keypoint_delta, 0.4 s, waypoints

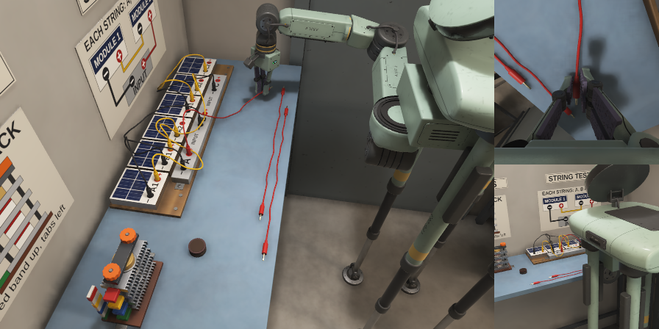R 51 761 1054, -2 100 -2, -68 0 73, 11. Camera 806, 0 74 68, 100 1 0

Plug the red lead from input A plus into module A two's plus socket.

R463387476438491475457491478
